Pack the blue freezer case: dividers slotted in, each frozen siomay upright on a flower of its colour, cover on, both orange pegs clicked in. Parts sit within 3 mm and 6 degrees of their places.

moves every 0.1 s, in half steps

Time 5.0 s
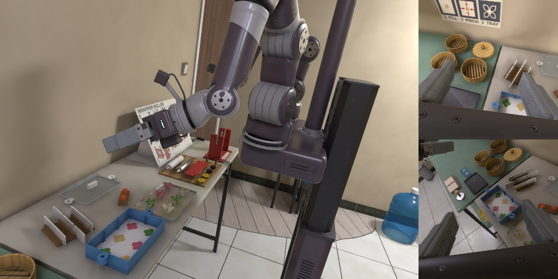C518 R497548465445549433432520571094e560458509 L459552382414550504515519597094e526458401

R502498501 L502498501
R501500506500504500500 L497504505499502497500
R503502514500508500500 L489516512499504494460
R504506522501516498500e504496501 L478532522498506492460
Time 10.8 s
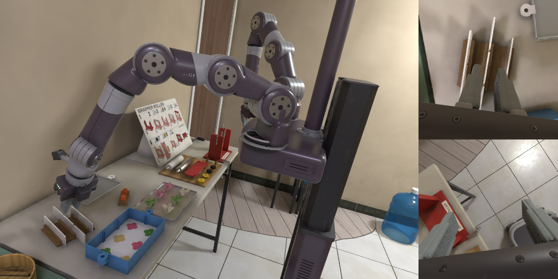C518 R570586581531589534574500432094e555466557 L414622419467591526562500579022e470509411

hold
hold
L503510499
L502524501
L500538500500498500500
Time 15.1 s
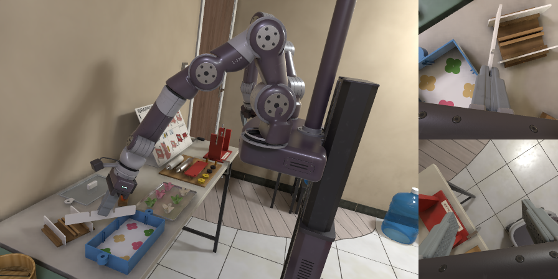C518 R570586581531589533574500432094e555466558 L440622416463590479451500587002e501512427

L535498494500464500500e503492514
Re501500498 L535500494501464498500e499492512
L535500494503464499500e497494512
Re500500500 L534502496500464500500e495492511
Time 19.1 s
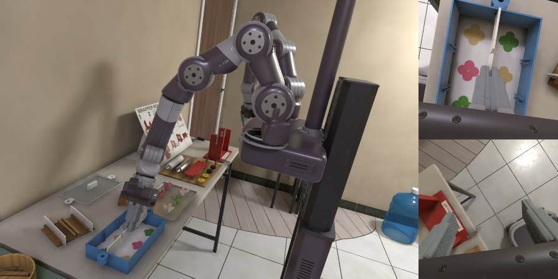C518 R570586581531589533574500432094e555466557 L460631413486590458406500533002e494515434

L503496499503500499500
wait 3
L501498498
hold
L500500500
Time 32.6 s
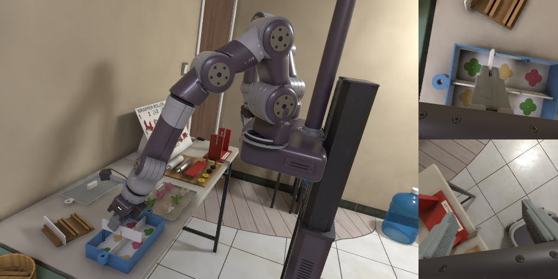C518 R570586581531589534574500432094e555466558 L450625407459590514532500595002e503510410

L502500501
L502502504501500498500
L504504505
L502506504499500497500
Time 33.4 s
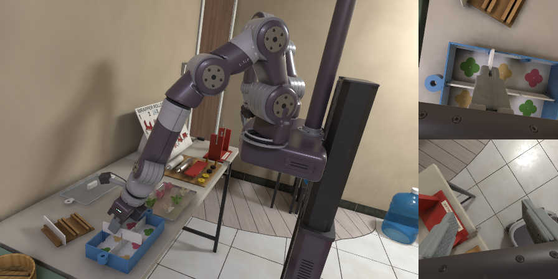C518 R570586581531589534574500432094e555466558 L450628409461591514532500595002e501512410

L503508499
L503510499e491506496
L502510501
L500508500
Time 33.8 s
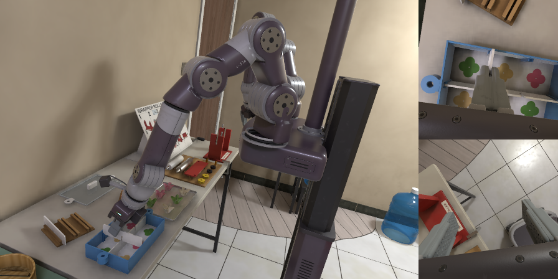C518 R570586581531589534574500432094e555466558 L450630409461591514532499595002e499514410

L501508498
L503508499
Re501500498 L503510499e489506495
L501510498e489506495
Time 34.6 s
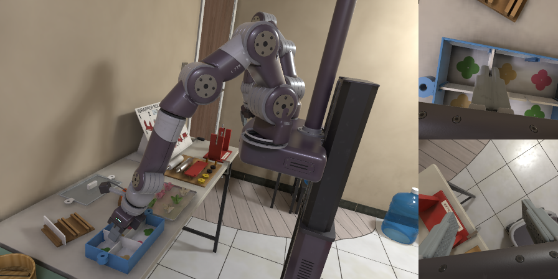C518 R570586581531589534574500432094e555466558 L450635409461591514532500595002e497517409

L503508499
L503510499
L502508501
L500504500
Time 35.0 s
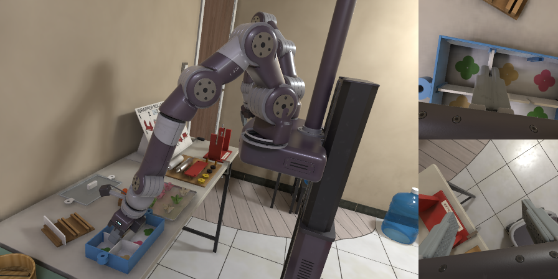C518 R570586581531589534574500432094e555466558 L450637409461591514532500595002e497519409

hold
hold
L503498499501500498516
hold
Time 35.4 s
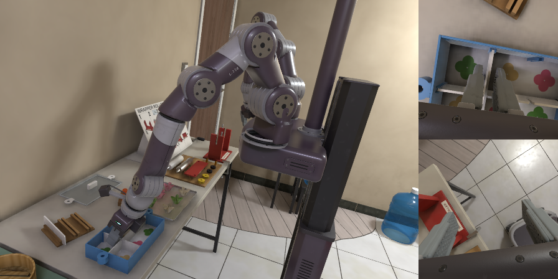C518 R570586581531589534574500432094e555466558 L450637409462591514532499595018e497519409

hold
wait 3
L501486498
L501470498
L500452500
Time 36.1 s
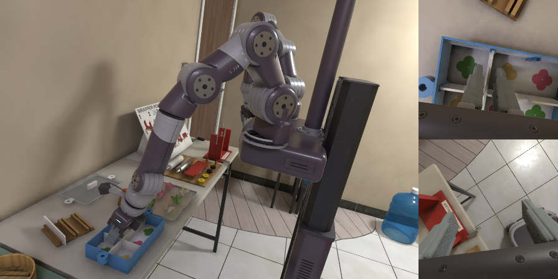C518 R570586581531589534574500432094e555466558 L450634409462591514532499595018e497516409

L496442502500502500504
L470444506500508500500
L438452510500512500500
L415470513500516500500
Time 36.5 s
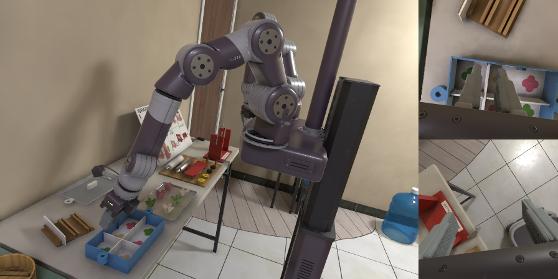C518 R571586581530589534574500432094e555466558 L443623410462591516537499593022e492506409

L406484515502518501500
L406492515501520503500
L406496515501520503500
L406498515501518503500
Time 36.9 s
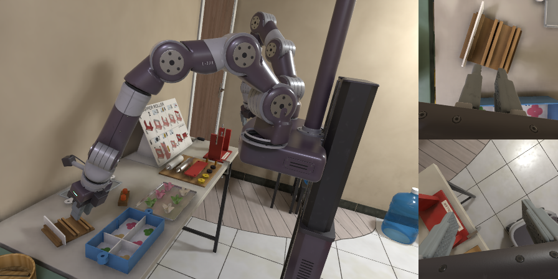C518 R570586581531589534574500432094e555466558 L423621413464591521550499587022e477508409

L406502515501518503500
L420510512499516502500
L437518508499512502500
L461520505501508503500
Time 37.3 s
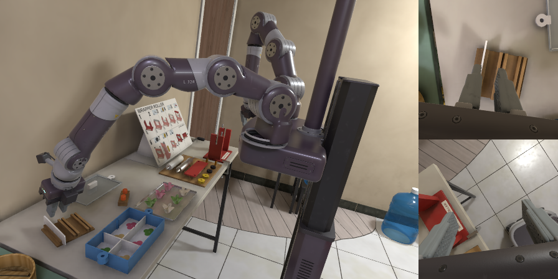C518 R570586581531589534574500432094e555466558 L405624415467591525560500580022e469518410

L482518502
L494508501
L500502500
hold
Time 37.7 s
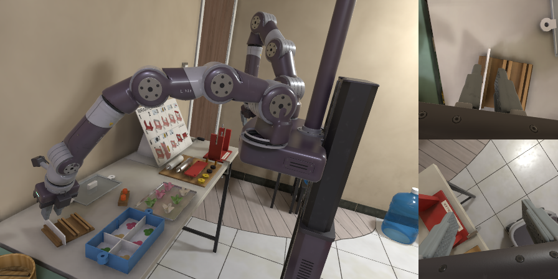C518 R570586581531589534574500432094e555466558 L403627415467591526561500579022e469523410

hold
hold
hold
L500496500
hold
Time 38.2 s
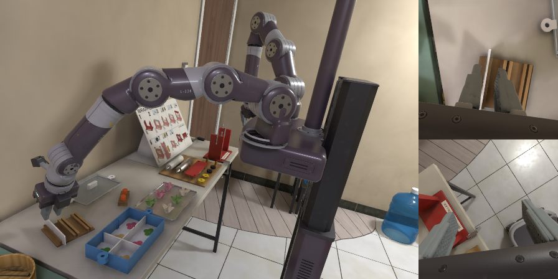C518 R570586581531589534574500432094e555466558 L402627415467591526561500579022e469523410

L502496501
hold
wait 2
L503510499
L501524498
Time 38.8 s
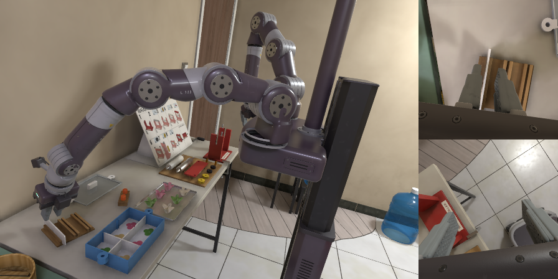C518 R570586581531589534574500432094e555466558 L403629416467591526561500579022e469524410

L498534499
L496536502
L495530504
L495522504
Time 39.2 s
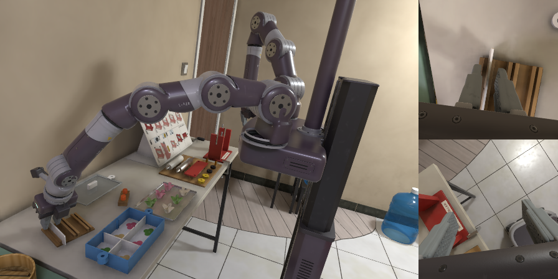C518 R570586581531589534574500432094e555466558 L401636416467591526561500579022e469533411

L498510503
hold
hold
hold
hold
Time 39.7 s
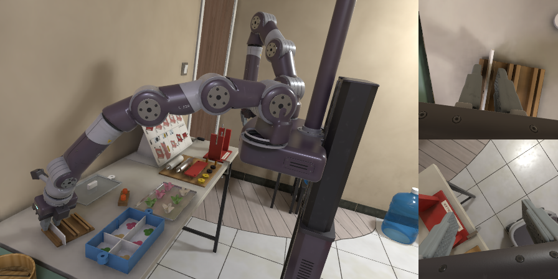C518 R570586581531589534574500432094e555466558 L401637416467591526561500579022e469535411

L503498499500500500478
hold
hold
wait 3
L502482501
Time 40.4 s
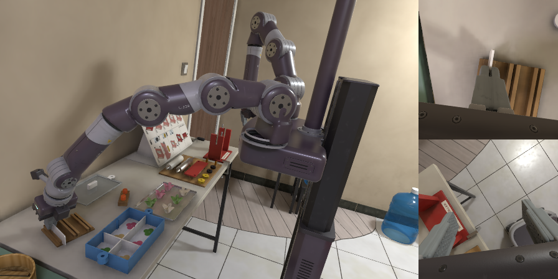C518 R570586581531589534574500432094e555466558 L401637416467591526561500579002e469535411

L502464501
L504446501
L513436502500498500500
L544444505500492500500
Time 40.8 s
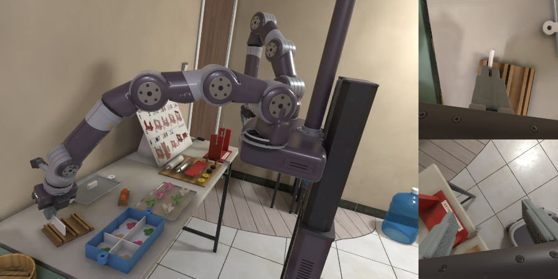C518 R570586581531589534574500432094e555466558 L402627416466591525560500580002e468523411

L579462511500488500500
L602478513501484498500
L609490513501484498500
L609498513501484498500
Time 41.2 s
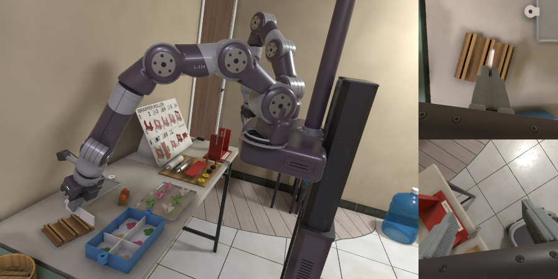C518 R570586581531589534574500432094e555466558 L420621419463590522551500586002e476508413

L609502513499482497500
L608504514499482497500
L607506513500484500500
L595508513500486500500
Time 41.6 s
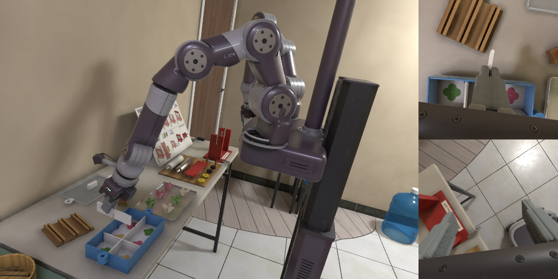C518 R570586581531589534574500432094e555466558 L443622422460590516539501592002e494505417

L577510510501488498500e558502514
L553514507501490498500e528502509
L531514504e509504504
L514510500e502504501
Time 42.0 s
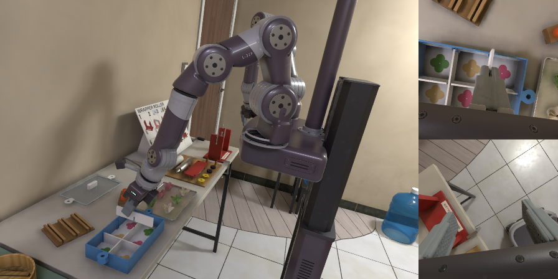C518 R570586581531589534574500432094e555466558 L455624424460591514533500594002e503506419

L506502499e500500500
Le499498502
hold
hold
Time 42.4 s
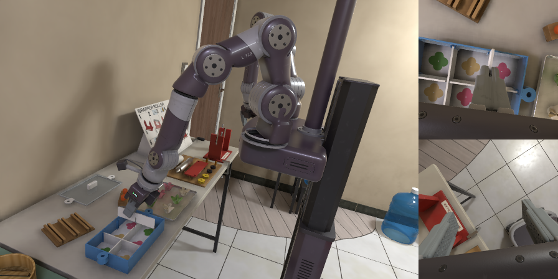C518 R570586581531589534574500432094e555466558 L456625424460591514533500594002e503506419

L500502500
L499508502
L499510502e490508501
L500508500e488506499
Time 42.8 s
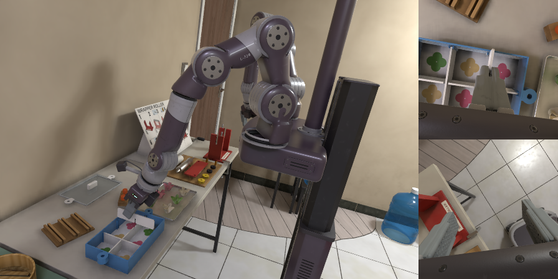C518 R570586581531589534574500432094e555466558 L455626424460591514533500594002e501508419

L501508498e490506501
L501508498e493508500
L503508499e493508500
L502508501e493508500
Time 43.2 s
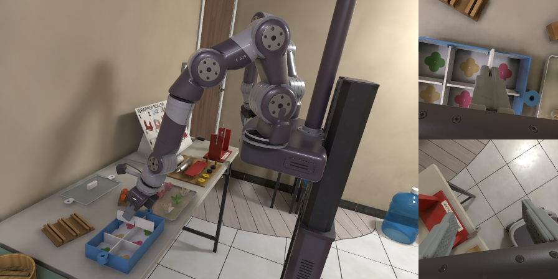C518 R570586581531589534574500432094e555466558 L456628424460591514533500594002e500509419

L500510500e492508502
L501510498e491508499
L501508498e491506499
L501508498e491506499
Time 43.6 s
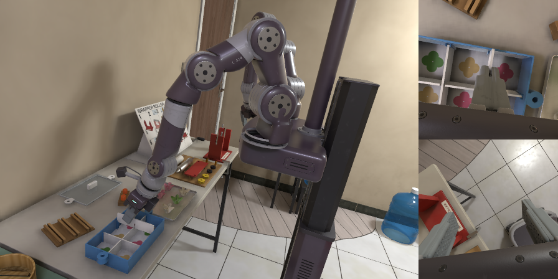C518 R570586581531589534574500432094e555466557 L455631424460591514533500594002e498511419

L501508498e491508499
L503510499e491508499
L503508499e492508502
L503508499e491508499
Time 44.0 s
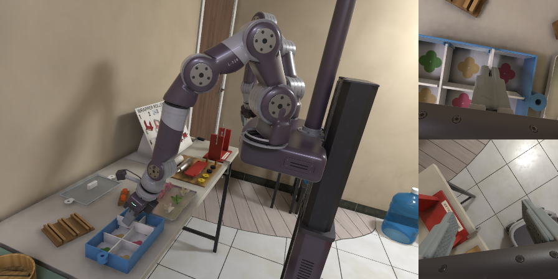C518 R570586581531589534574500432094e555466557 L455633424460591514533500594002e496513419

L501508498e491508499
L501510498
L500510500
L502508501
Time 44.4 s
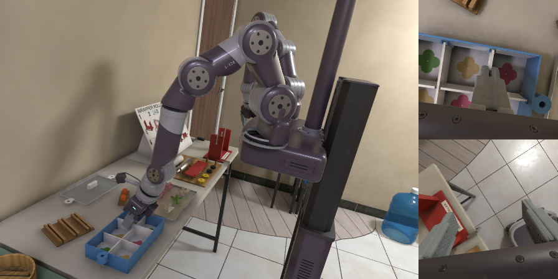C518 R570586581531589534574500432094e555466557 L455635424460591514533500594002e494515418

L503506499
L503508499
hold
hold
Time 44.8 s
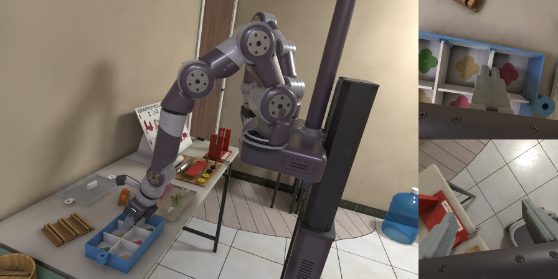C518 R570586581531589534574500432094e555466557 L455637424460591514533500594002e494516418

hold
L501498498500500500516
hold
hold
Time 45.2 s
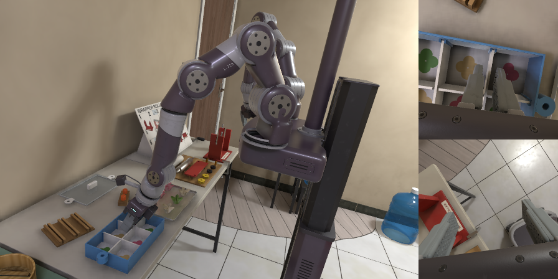C518 R570586581531589534574500432094e555466557 L455637424460591514533500594018e494516418

hold
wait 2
L502484501
L502466501
L503450502
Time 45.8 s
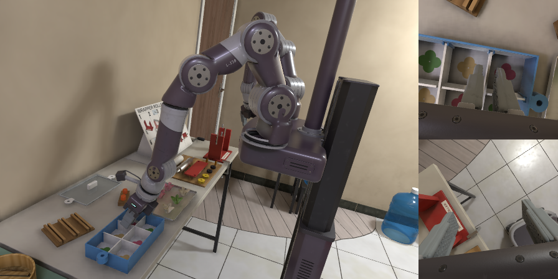C518 R570586581531589534574500432094e555466557 L455632424460591514533500595018e495513419

L503440509499498497529
L501444539498490489500
L500456572496484481500
L509474595496482481500
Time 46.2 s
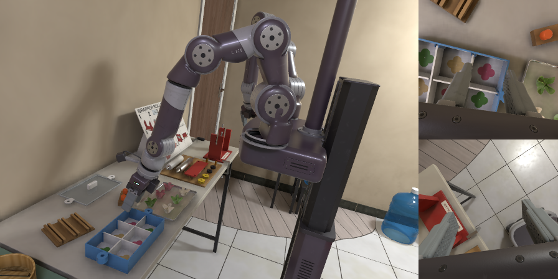C518 R570586581531589534574500432094e555466557 L455622434467594508525500597047e497502427

L521490603497480483500
L533500599499478487500e547516563
L543504591502480494500e529510558
L541512573502484501500e515508550
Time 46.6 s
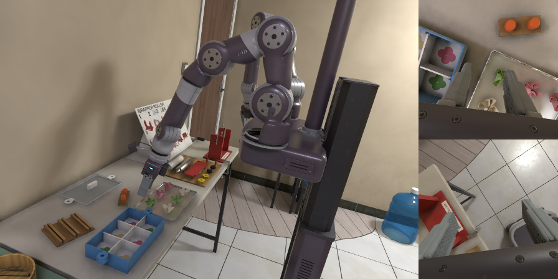C518 R570586581531589534574500432094e555466557 L462622454473596502510501600047e506504440

L536520555502486504500e509510544
L528524540502490504500e505516532
L518524524e501518520
L509516508503498502500e499514509
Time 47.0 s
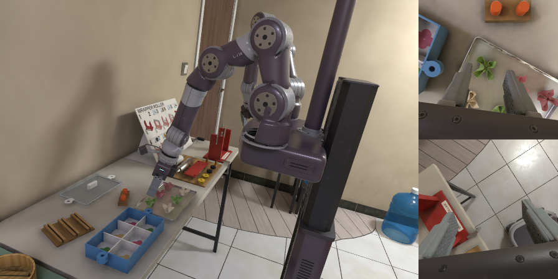C518 R570586582531589533574500432094e555466557 L467627462471596500504501600047e508507448

L504506501e499506502
Le500502500
hold
hold
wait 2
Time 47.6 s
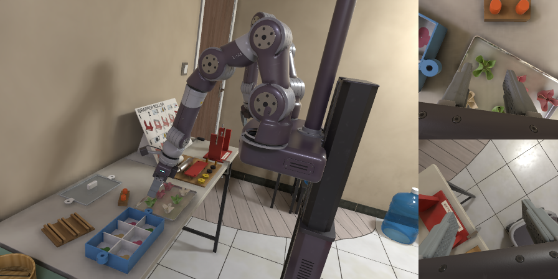C518 R570586581531589533574500432094e555466557 L467627462470595501504500600047e508507448

L501500496
hold
hold
L501500498
L501510496
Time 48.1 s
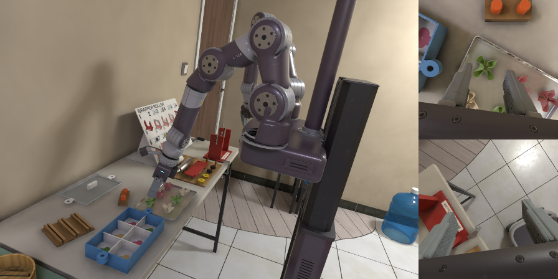C518 R570586581531589533574500432094e555466557 L467628462470595501504500600047e507508448

L498522492
L496532492
L494534494
L495528497500500500500
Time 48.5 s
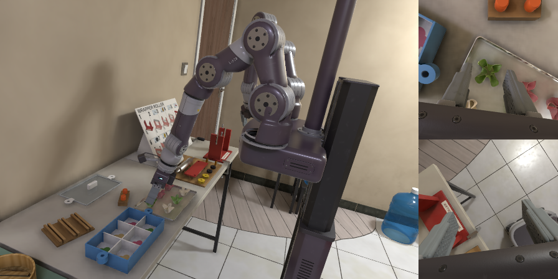C518 R570586581531589533574500432094e555466557 L466634460470596501504500600047e506514448

L496522499
hold
L498502499
hold
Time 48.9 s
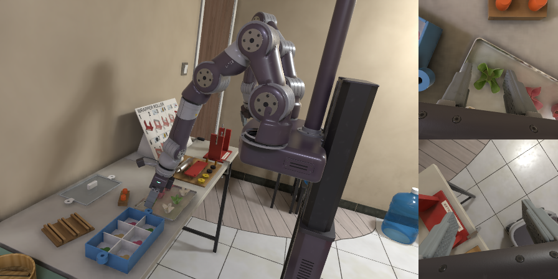C518 R570586581531589533574500432094e555466557 L465637461470596501504500600047e505517448

L501498498
L501498498500500500497
hold
L501498498500500500497
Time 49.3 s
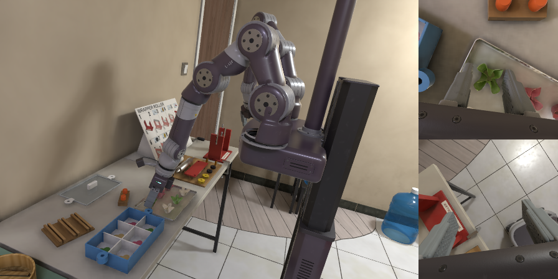C518 R570586581531589533574500432094e555466557 L465637460471596501504500600043e505517448

L501498498500500500497
L501498498500500500497
L502498497500500500497
L502498497500500500497
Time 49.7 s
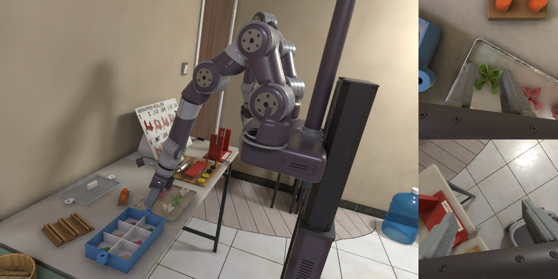C518 R570586581531589533574500432094e555466557 L465637460471596501504500600037e505517448

L501500498500500500497
L501500498500500500497
hold
L503500499500500500497
L503500499500500500497
